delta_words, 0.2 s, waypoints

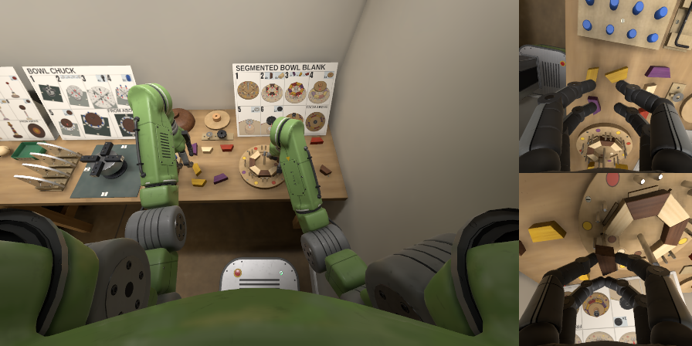R 85 617 435, 5 92 38, -99 -2 16, 19, tips 18 -16 147, 18 19 147, -18 4 143, -18 -7 143. L -265 572 384, 0 100 0, -16 0 99, 26, tips 18 21 146, 18 -21 146, -18 -20 146, -18 21 147. Base. Head 0 60. Camera 707, 0 87 49, 100 0 0

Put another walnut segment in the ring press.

R left 5 down 16 away 3 ccw 2 close 14t500515494i500477491m500490495r500510495 L right 0t500500500i500499500m500500500r500501500 B500500500
